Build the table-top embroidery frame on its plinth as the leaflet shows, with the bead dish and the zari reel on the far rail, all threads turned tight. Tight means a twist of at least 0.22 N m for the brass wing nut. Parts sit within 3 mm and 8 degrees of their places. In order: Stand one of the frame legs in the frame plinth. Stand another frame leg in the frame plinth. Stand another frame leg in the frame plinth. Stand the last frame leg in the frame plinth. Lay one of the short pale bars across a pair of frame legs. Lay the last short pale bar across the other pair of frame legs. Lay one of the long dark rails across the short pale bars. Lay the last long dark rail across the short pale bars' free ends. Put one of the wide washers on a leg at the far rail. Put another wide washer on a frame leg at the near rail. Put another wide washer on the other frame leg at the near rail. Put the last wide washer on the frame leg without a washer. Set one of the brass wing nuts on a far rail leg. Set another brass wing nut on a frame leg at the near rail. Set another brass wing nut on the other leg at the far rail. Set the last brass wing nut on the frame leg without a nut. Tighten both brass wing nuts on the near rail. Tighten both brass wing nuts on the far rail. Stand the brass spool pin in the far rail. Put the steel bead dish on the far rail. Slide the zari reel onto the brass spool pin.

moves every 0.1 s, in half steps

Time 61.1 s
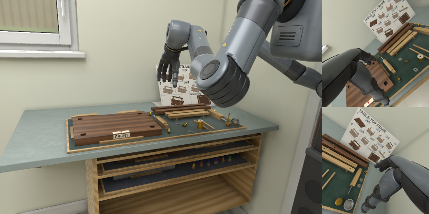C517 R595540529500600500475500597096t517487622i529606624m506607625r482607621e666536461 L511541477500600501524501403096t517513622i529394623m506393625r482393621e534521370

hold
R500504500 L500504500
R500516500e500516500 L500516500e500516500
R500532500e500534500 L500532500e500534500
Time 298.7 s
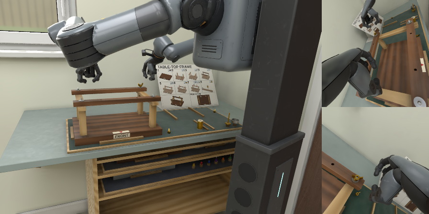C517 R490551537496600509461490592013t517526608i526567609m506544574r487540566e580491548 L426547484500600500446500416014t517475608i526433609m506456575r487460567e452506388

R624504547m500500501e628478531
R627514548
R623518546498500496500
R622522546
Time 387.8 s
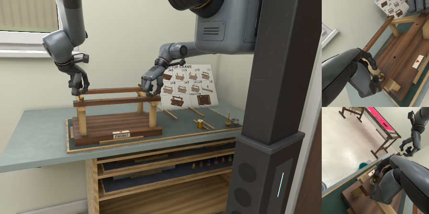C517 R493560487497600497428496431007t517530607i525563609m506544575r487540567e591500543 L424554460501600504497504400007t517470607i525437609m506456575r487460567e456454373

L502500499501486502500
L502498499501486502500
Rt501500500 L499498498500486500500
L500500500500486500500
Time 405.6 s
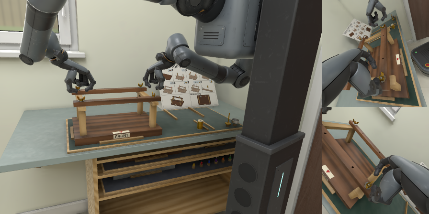C517 R494552488497600503434496575014t517525608i526568610m506544575r487540566e590537502 L425551460503600504433505426013t517474608i526433609m506457574r487459566e450466381

Re487530499 L500498500e504514494
Re485534500 Le504516494
R500498500e480536500 Le507516495
Re480536500 Le507518495
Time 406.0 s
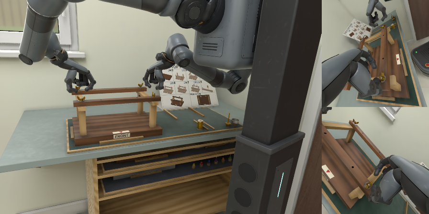C517 R494552488497600503434496575014t517525608i526568610m506544575r487540566e587544502 L425551460503600504433505426013t517474608i526433609m506457574r487459566e451469380

Re480536498 Le507520495
Re480536498 Le507520495
Re478534499 Le507520495
Re478532499 L499500503e505522496
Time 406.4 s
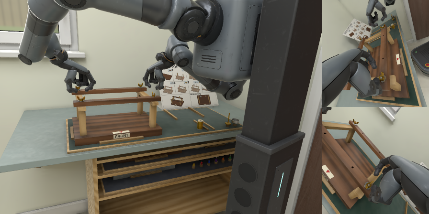C517 R494552488497600504434495575014t517525608i526568610m506544575r487540566e582551502 L425551460502600504433505426013t517474608i526433609m506457574r487459566e453473378

Re480530498 Le506520498
R500502500e484524498 Le506516498
Re487518499 Le505512496
hold
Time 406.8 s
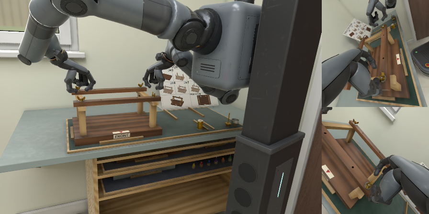C517 R494552488497600504434496575014t517525608i526568610m506544575r487540566e578557501 L425551461503600504433505426013t517474608i526433609m506457574r487459566e454476378

Re497508497 Le502506499
hold
hold
hold
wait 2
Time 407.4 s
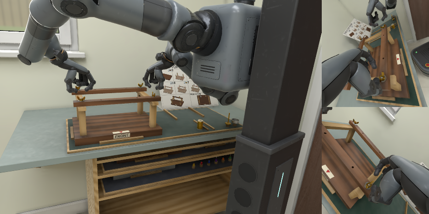C517 R494552488497600504434495575014t517525608i526568610m506544575r487540566e578557501 L425551461503600504433505426013t517474608i526433609m506457574r487459566e454477378

L499498509503498501500
L498494525510494502500
L493486544517492504500
L490476563524488505500
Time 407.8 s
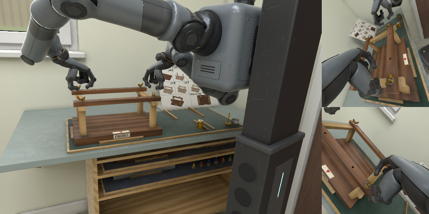C517 R494552487497600504434495575014t517525608i526568610m506544575r487540566e578557501 L424549468500599513436510424013t517474608i526433609m506457574r487459566e453478378

L484466581531482506500
L480458591535476507500
L475448600540472507500
L467436603542466506500e492508512
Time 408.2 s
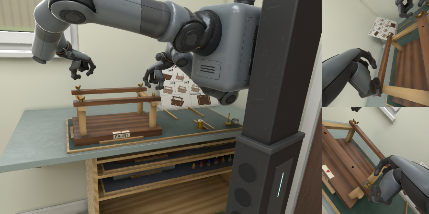C517 R494552487497600504434495575014t517525608i526568610m506544575r487540566e578557501 L419539488492592537450529418013t517474608i526433609m506457574r487459566e452480380

L460430600541460504500e492508512
L454428591538454501500e492510512
L449432580534450499500e491510515
L446440566528446495500e492510512
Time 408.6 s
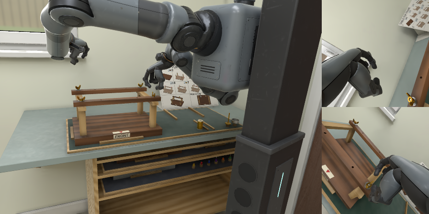C517 R494552488497600504434495575014t517525608i526568610m506544575r487540566e578558501 L408523507477581554479551416013t517474608i526433609m506457574r487459566e450482383

L447454550519444490500e491514515
L454470535509446485500
L462488523500446480500e490516517
L470504511494448476500e490520517
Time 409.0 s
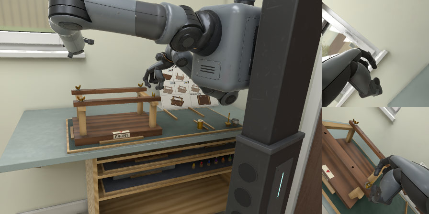C517 R494552488497600504434495575014t517525608i526568610m506544575r487540566e578558501 L399519513468582547519554418013t517474608i526433609m506457574r487459566e448484386

L484522498486454473500e491516519
L495532489481456471500e492512517
L505538481479460470500
L514540477477466471500
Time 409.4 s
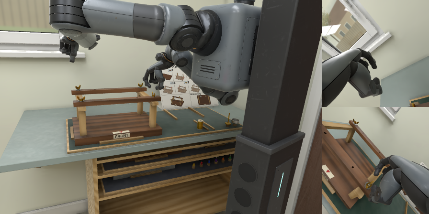C517 R494552488497600504434495575014t517525608i526568610m506544575r487540566e578557501 L398526510476593526554535423013t517474608i526433609m506457574r487459566e446487390

L521538474478470473500
L526534474476476475500
L527528476478480479500e496508510
L524522479481484482500
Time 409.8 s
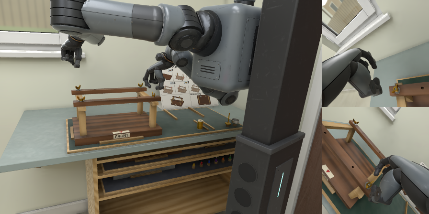C517 R495552488497600504434495575014t517525608i526568610m506544575r487540566e578558501 L404534504490599508570513430013t517474608i526433609m506457574r487459566e445487393

L519516483486490487500
L514508487490494491500
L508506492493496494500
L504502498
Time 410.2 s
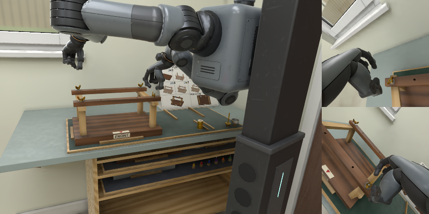C517 R494552487497600504434495575014t517525608i526568610m506544575r487540566e577558501 L406536501496600501574504433013t517474608i526433609m506457574r487459566e445488394

hold
hold
hold
R499490507500484500500t500504500i499495500 L501526502t500496500i500504500
R494478516504466498500t501504499i500496498 L502556504503500501500t500498499i500502499
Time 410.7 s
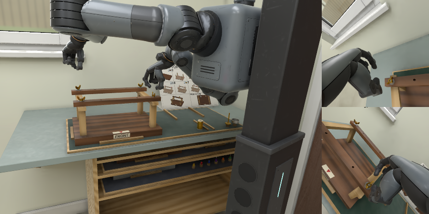C517 R494552488497600504431495572012t517526608i526566610m506544575r487540566e578558502 L406538502496600501574504433012t517473608i526434609m506457574r487459566e445488395

R488478527506450498500t500501500i500498500e510478559 L502576506t501492497i500507497m500500498r500500498
R482480534507440497500t500501499i500497499e519458596 L500574504503502501500t500498500i500502500m500500501r500500501
R480484541508434499500t500506498i499493497m500500498r500501498e531450604 L500548504t500498499i500504499m500500499r500500499
R482488545508430499500t500502500i500499500m500500501r500500501e536460580 L501516502502500499500t499503502i500499502m500500501r500500501
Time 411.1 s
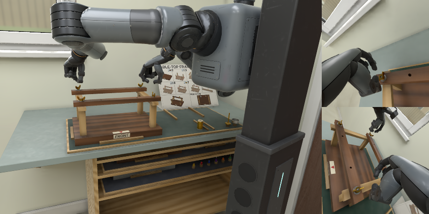C517 R491548494497600508410494543008t517529607i525562608m506544575r487540566e581550519 L406551503496600503574505432005t518469607i525438608m506457574r487460566e444494395

R482490545507430501500t500502499i500498499m500500499r500501500e538470558 Lt500501500i500501500
R482492545508428503500t500498501i500503502m500500501r500500501e535472548 Lt501495498i500505498m500500498r500500498
R480496545508428503500 Lt500500501i500499500m500500501r500500501
R479498548509428505500 Lt499501501i500497502r500500501
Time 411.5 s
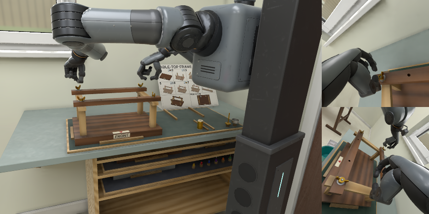C517 R487546504491599512401493485005t517530607i525561609m506543575r487540566e588544530 L407551503496600503574505433002t518467606i525441607m506457573r487459565e444494395

R478500551507430506500 Lt499503501i500496502
R480502550507428506500
R482502549505428507500
R482504549504428509500e482468519
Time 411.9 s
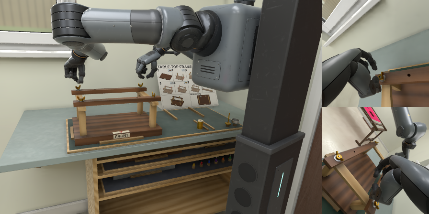C517 R482546515481598510423491437006t517530607i525562609m506544575r487540566e589535537 L407551503496600503574505433007t517470607i525437609m506457575r487459567e444494395

R480508550504430509500e468470511
R479510548502430510500e456468508
R480514545502430510500
R483518542500432511500
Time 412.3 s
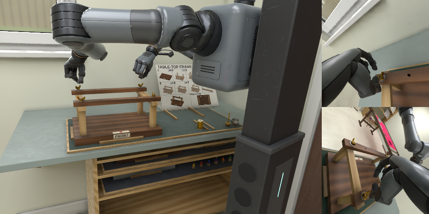C517 R477548525471596500466489407006t517530607i525562609m506544575r487540566e580528539 L407552503496600503574505433007t517470607i525437609m506457575r487459567e444494395

R485522532499442509500
R490526524500452506500
R497518512502472504500
R500506504
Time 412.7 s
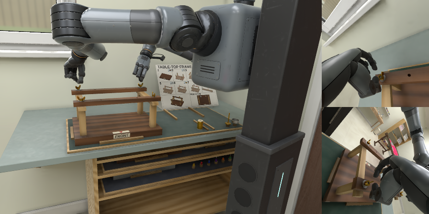C517 R475553530468594488500488401006t517530607i525562609m506544575r487540566e570523538 L406552503496600503574505433007t517470607i525437609m506457575r487459567e444494395

R500500500
hold
R500504500500502500500 L500504500
R501522502500504500500 L500524500
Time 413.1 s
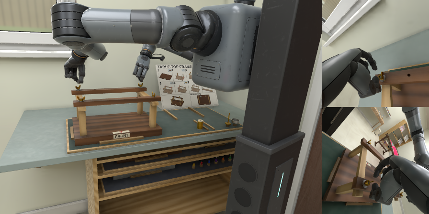C517 R475553530468594489500488401006t517530607i525562609m506544575r487540566e570523537 L407552503496600503574505433007t517470607i525437609m506457575r487459567e444494395

R501538502500514500500 L499542498499506503500
R502530504501552502500 L500534500496530510500
R503512503501592502500 L501512502493556518500
R507500501500610500500 L503496501492568523500
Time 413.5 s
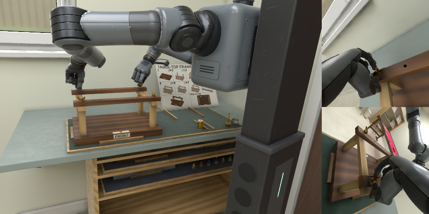C517 R474559531466594501464489407006t517530607i525562609m506544575r487540566e582532537 L406558503490599502557507418007t517470607i525437609m506457575r487459567e445496395

R504496500496612495500 L503494501497570523500
R500496500489610489500e533546471 L499498503500572522500
R497498499484610487500 L498500501501572519500t500499500
R500498500479604487500t500501500 L498500501502566514500i500501500
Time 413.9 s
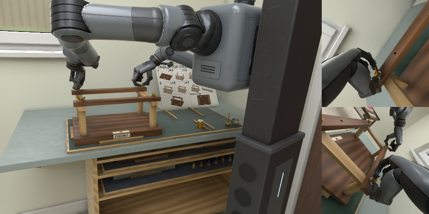C517 R476559532483597516408490463007t517529608i525563609m506544575r487540566e590541532 L406557504476596510506512401008t517471608i525437609m506457575r487459567e445491393

R503498501476594490500 L498498501503558512500
R503498501474592494500i500500499 L501498502502558510500t500498500
R503498501469594498500 L501500502503562507500e497534512
R503498501467600503500t501501499e471526456 L503500501502564506500t500498499i500501499
